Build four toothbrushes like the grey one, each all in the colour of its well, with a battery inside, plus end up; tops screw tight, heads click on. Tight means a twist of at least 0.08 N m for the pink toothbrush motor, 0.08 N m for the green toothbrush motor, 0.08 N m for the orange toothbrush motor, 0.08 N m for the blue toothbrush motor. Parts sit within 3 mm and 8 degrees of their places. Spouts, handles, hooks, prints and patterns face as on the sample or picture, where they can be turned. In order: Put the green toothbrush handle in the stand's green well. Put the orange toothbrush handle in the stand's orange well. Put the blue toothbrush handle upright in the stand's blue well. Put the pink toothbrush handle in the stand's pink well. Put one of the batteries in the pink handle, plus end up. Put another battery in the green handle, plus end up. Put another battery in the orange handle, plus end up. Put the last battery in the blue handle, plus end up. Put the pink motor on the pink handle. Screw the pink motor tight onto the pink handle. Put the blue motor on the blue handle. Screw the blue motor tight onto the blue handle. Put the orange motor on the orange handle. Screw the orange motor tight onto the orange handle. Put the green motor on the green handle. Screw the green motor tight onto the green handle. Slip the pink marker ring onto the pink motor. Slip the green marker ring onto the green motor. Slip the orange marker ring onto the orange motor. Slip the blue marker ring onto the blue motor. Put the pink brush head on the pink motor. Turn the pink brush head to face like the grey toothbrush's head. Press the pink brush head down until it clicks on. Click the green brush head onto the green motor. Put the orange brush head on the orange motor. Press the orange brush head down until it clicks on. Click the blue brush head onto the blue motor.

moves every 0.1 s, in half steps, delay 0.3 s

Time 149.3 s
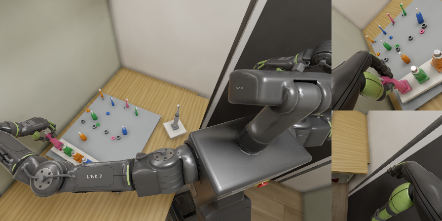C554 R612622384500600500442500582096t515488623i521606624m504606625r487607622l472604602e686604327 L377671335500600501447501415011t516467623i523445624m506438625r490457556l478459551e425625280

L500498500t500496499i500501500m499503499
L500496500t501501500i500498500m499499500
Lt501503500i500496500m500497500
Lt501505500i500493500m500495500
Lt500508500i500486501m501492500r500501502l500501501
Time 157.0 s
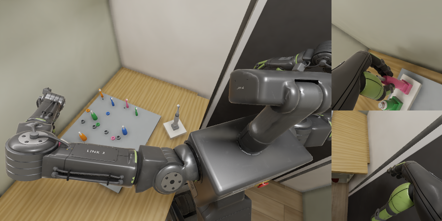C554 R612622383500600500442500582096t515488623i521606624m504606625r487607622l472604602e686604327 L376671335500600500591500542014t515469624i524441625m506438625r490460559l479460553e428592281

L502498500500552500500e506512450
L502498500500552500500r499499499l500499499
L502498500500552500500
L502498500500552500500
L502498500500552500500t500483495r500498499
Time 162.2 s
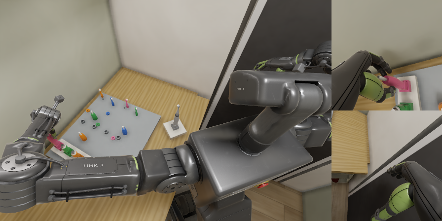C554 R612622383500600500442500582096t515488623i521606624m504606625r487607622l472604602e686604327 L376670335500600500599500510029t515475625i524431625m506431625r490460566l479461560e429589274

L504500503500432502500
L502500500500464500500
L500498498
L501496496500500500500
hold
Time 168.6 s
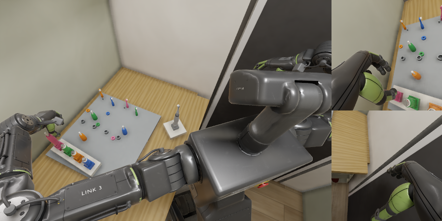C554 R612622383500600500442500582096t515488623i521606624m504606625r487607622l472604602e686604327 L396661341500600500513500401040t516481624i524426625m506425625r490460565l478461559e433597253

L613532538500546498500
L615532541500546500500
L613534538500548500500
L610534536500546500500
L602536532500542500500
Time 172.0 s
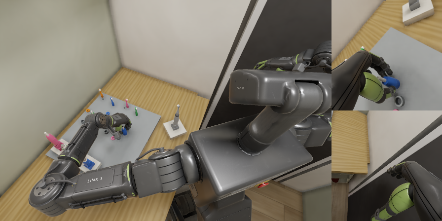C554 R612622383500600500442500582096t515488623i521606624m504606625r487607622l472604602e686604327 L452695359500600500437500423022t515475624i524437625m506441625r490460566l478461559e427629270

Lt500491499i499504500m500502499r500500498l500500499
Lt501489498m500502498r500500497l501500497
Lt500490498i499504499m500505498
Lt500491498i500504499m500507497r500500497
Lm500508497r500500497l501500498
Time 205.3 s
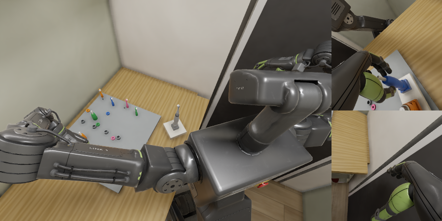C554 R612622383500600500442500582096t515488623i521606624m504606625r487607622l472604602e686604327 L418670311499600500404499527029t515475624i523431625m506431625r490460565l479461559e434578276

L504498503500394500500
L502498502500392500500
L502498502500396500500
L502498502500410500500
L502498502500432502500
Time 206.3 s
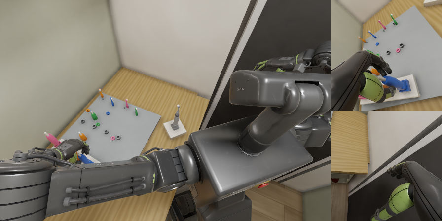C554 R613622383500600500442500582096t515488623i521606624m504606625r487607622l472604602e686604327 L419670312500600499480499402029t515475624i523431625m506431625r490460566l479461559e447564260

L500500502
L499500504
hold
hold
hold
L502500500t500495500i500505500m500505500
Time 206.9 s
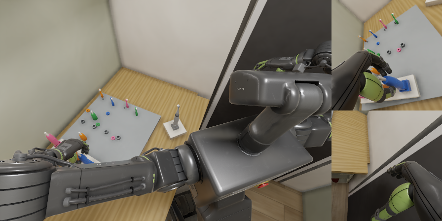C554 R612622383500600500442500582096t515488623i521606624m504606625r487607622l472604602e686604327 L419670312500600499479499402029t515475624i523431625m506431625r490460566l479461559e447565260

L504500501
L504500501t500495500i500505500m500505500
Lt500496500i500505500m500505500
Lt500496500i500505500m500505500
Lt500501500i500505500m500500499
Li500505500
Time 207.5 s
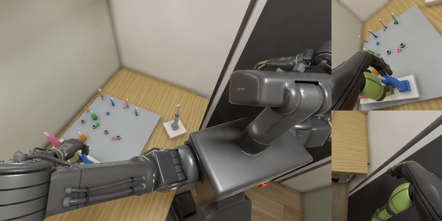C554 R612622383500600500442500582096t515488623i521606624m504606625r487607622l472604602e686604327 L419671312500600499479499402019t515470624i524437625m506437626r490460566l479461559e447565260

Li500506500m500499500
Lt501489498i499503499m500505499r500500499
L500500502500502500500t502482496i499504498m500508498r500500497l501500497
L500500502500512500500t502485496i499502498m500506498
L500500500500526500500t501486495i499506497m500507497r500500497
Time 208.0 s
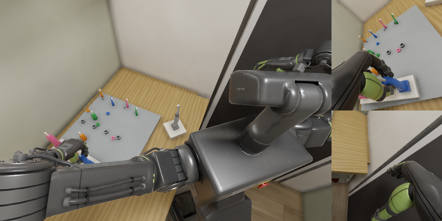C554 R612622383500600500442500582096t515488623i521606624m504606625r487607622l472604602e686604327 L419670312500600499479499402016t515471625i524443626m506437625r490460566l479461559e447565260

L500500500500540500500t501484495i499508497m499509497r500500497l501499497
L500500500500548500500t500484495m499509496
L500500500500550500500r500500497
L500500500500552500500t500483495r500499497l500500498
L500500500500552498500i498506498l500500498
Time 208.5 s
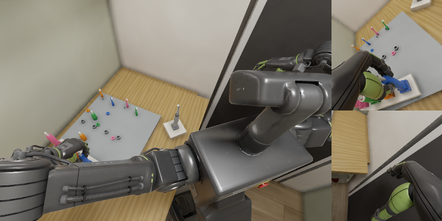C554 R612622383500600500442500582096t515488623i521606624m504606625r487607622l472604602e686604327 L419671312499600500454500411013t516468624i524443625m506438625r490460561l479460555e444567262

L500500502500552498500t500482494m500509496r500499498l500500498
L500500502500552500500m500510496r500499498l500499498
L500500500498552500500t500480493i498508497m500511496
L500500500498552500500t500478492i498509496m500512495r500499499
L500500502500552500500t500477491i498510496m500513494r499499499l500499499
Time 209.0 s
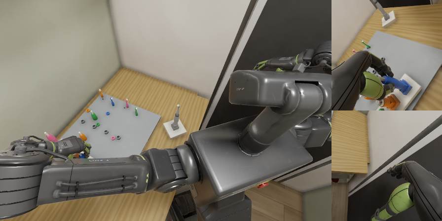C554 R612622383500600500442500582096t515488623i521606624m504606625r487607622l472604602e686604327 L419671312500600500417500444013t516468624i524443625m506438625r490459558l479460552e439573267

L500500502500552500500t500480493i498508497m500512495
L500500500500552500500t500478491i498509496m500513494r499499499
L500500500500550500500e490508525
L500500500500550500500t498478491i498510496r500499500
L500500500500552500500t497478492m500512495
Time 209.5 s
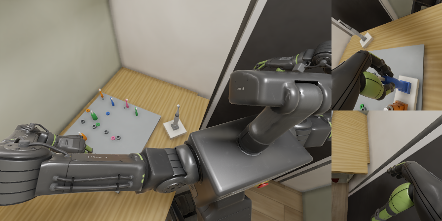C554 R612622383500600500442500582096t515488623i521606624m504606625r487607622l472604602e686604327 L419671312500600500401500489012t517468624i523443625m506439625r490458556l478458551e435577272

L500500502500550500500
L500500502500538500500t495478492
L500500500500526500500
L500500500500520500500t493478492
L500498500500492500500
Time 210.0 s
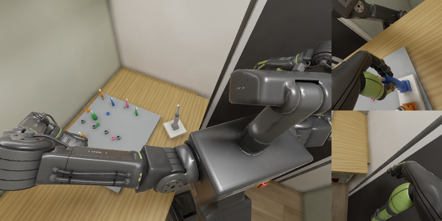C554 R612622383500600500442500582096t515488623i521606624m504606625r487607622l472604602e686604327 L418671312500600500405500532012t520467624i523442625m506439625r490457556l478458551e433579278

Lt492478491
hold
hold
hold
L502498502t495488496i499506498m500507497
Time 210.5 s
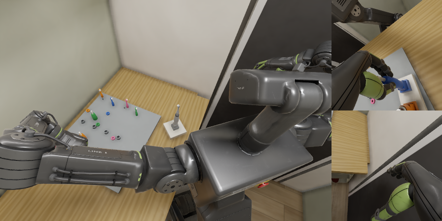C554 R612622383500600500442500582096t515488623i521606624m504606625r487607622l472604602e686604327 L418671311500600501405500532012t518467624i523442625m506439625r490457556l478458551e433579278

Lt500499500i500501500m500501500
Lt500502500i500498500m500498500
Lt500504500i500496500m500496500
L500498500t498508500i500489500m500491500r500501502l500501501
L500492500t497514500i500485500m500486500l500501503
L500470500t497509500i500488500m500491500r500502506l501502506
L502446500500498500500i500494500r500501504
L502438500500486500500l500501502
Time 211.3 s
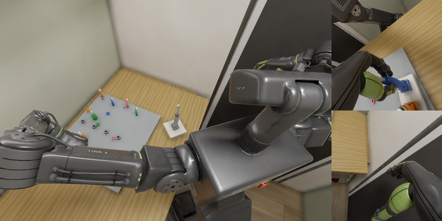C554 R612622383500600500442500582096t515488623i521606624m504606625r487607622l472604602e686604327 L418670312500600501405500533026t518474624i523435625m506432625r490458557l478459551e433579278

L502444502500470500500r500500502l500500502
L496456512500450500500t499499500r500500502
L490468523500436500500l501501502
L484488534500428500500r500500502l501500502
L482506540500426500500r500500502e500498500
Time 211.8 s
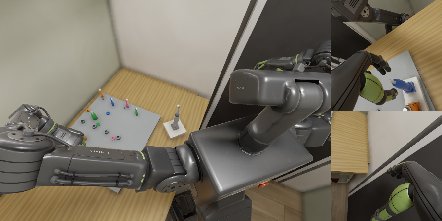C554 R612622383500600500442500582096t515488623i521606624m504606625r487607622l472604602e686604327 L418657312500600501402500518041t516481624i523426625m506425625r490459562l478461557e438572274

L479516543500426500500
L479520543500426500500r500501501l500500501
L482524540500426500500r500501501
L484526540502426500500
L484526540502426502500
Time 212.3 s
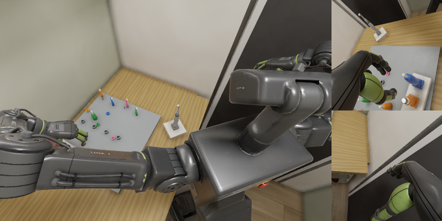C554 R612622383500600500442500582096t515488623i521606624m504606625r487607622l472604602e686604327 L414657322500600500412500452040t515480624i523426625m506425625r490459565l479461559e438571273

L482526538500426502500
L482526540500426502500
L484528540502426502500
L484528538502426502500
L484528538500426500500
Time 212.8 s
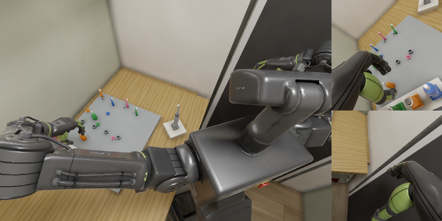C554 R612622383500600500442500582096t515488623i521606624m504606625r487607622l472604602e686604327 L409664333500600499464500407040t515480624i523426625m506425625r490460566l479461560e439570273

L484528538500426500500
L484528538500426502500
L484530536500428502500
L485532532502430502500
L488530524502440502500
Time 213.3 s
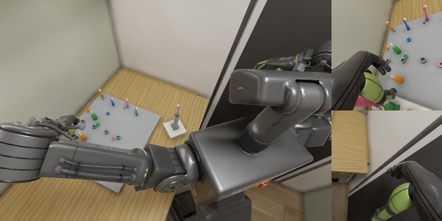C554 R612622383500600500442500582096t515488623i521606624m504606625r487607622l472604602e686604327 L404672343501600500533499406040t515480624i523426625m506425625r490460566l479461560e439569281

L494526515500456502500
L497516508500476500500
hold
hold
hold
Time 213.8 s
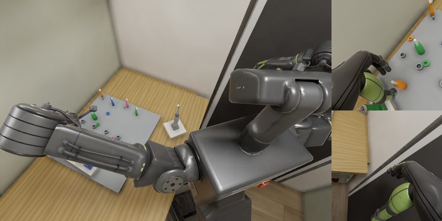C554 R612622384500600500442500582096t515488623i521606624m504606625r487607622l472604602e686604327 L401680350501600500576499436040t515480624i523426625m506425625r490460566l479461560e437573291

hold
hold
hold
L500496498
hold
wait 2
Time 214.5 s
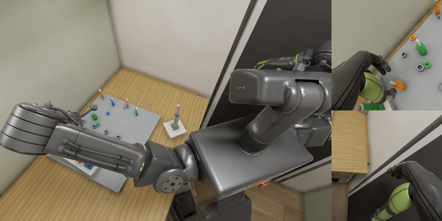C554 R612622384500600500442500582096t515488623i521606624m504606625r487607622l472604602e686604327 L400681350501600500577500436040t515480624i523426625m506425625r490460566l479461560e437573290

L498528500t500495500i500504500m500505500
L498556498
L497564495502498500500t500495500i500504500m500505500
L496554497t500496500i500504500m500505500
L500536498t500496500i500504500m500505500
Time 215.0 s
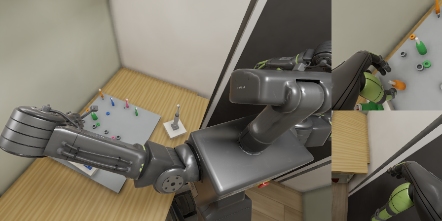C554 R613622384500600500442500582096t515488623i521606624m504606625r487607622l472604602e686604327 L400686349501600500577499436034t515477624i523429625m506429625r490460566l479461560e433579289

L500516500t500496500i500504500m500505500
L502504500t500496500i500504500m500505500
L502500500t500496500i500504500m500505500
Lt500496500i500504500m500505500
Lt500501500i500504500m500500499
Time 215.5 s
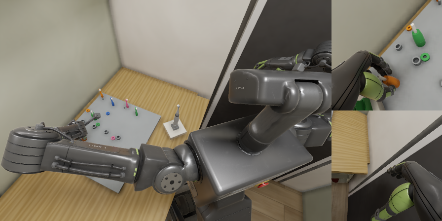C554 R612622383500600500442500582096t515488623i521606624m504606625r487607622l472604602e686604327 L400695349500600501578500437021t515471624i523434625m506436625r490460566l479461560e429588286

Li500504500m500500499
Li500504500
Li500505500
Lt500495499i500501500m500501500
L502494500t501489498i499501499m500503499r500499498l500500498
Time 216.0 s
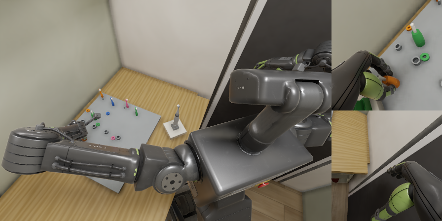C554 R612622383500600500442500582096t515488623i521606624m504606625r487607622l472604602e686604327 L400695349500600501578500437019t515472625i524440625m506437625r490460566l479461560e429588286

L500476500500494500500i499501499r500500497l501500497
L500454498500486500500t501491498i499504499m500503499e522450518
L503434484500470500500t501491497i499506498m500505498r500500497l501499497
L507420469498454500500t501489497i499507498m500506498r500500497
L508412449498442500500i499507497l501500498
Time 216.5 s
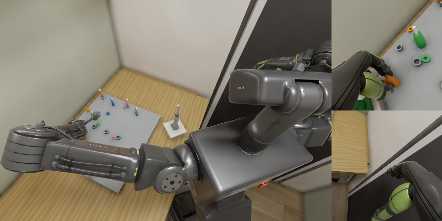C554 R612622383500600500442500582096t515488623i521606624m504606625r487607622l472604602e686604327 L400690349500600501581500441016t515469624i523439626m506438625r490460563l479461557e431583287

L509412433498434500500t501486496i499507497m500506497r500500497l500500498e548426475
L511416421498432500500t501485495i499508497m500507497l500500498e535452443
L511426417498434500500t501484495r500499497l500500498e524474425
L513446421498442500500l500499498e514494427
L511470433498452498500m499507497r500499498e508500449
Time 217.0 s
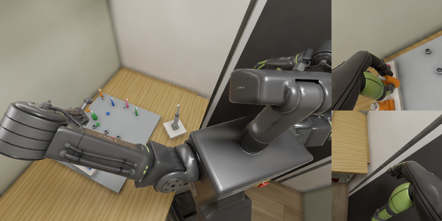C554 R613622384500600500442500582096t515488623i521606624m504606625r487607622l472604602e686604327 L401668335500600501599500490015t515469624i524441625m506439625r490460559l479460554e442564282

L507500457498466498500
L503522478498476500500
L501522492t501487496i498506498m500506497r499499499l500499499
L500508500498496500500t501490497i499505498m500505498
Lr500499499
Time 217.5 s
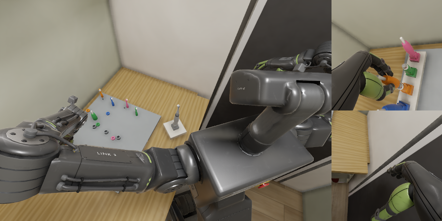C554 R612622383500600500442500582096t515488623i521606624m504606625r487607622l472604602e686604327 L404663320500600501596500529014t515469624i524441625m506438625r490459557l478459552e444564272

Lr500498499
Lt501489497
L502502500
L504506503502500502500
L504510503
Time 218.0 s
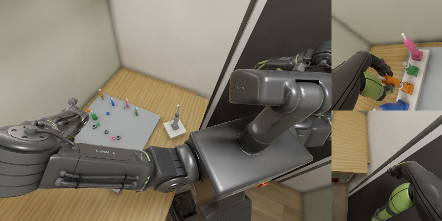C554 R612622383500600500442500582096t515488623i521606624m504606625r487607622l472604602e686604327 L404664320500600500595500531015t515469624i524441625m506438625r490457556l478458551e443565273

L502510500
L500510500
L500510500
L500510500
L500512500
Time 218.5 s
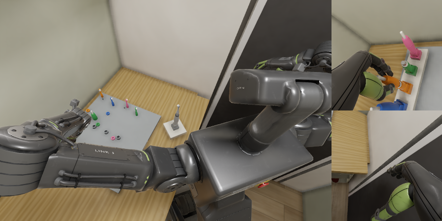C554 R612622383500600500442500582096t515488623i521606624m504606625r487607622l472604602e686604327 L404667320499600501595501531015t515469624i524441625m506438625r490457556l478458551e441566274

L500510500
L500508500
L500504500
hold
hold
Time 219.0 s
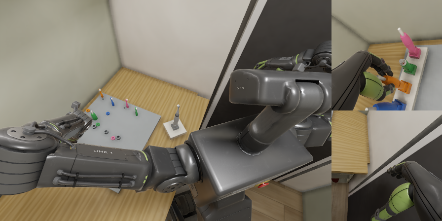C554 R612622383500600500442500582096t515488623i521606624m504606625r487607622l472604602e686604327 L404670320499600501595501531015t515469624i524441625m506438625r490457556l478458551e440569274

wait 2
L500502500
hold
Lt501488497
Lt502487496i498506498m500506497
Lt502485495i498507498m500507497
L500502500500504500500t502481494i498509497m500509496
L500502500498526500500t502478492i498511496m500510495
L500502500498552498500m500511496e516486474
L500502500500578498500t502478492
L502502500500596498500
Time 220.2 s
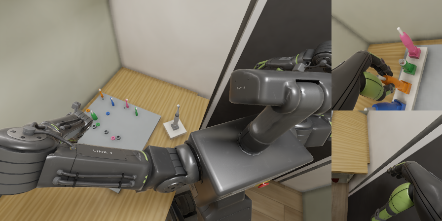C554 R612622383500600500442500582096t515488623i521606624m504606625r487607622l472604602e686604327 L404670320499600501596501528014t516469624i523441625m506439624r490457556l478458551e440568273

L502502500498606498500e525486455
L502502500498606500500
L502502500500606500500
L502502500500606500500
L500502498500606500500e486516502
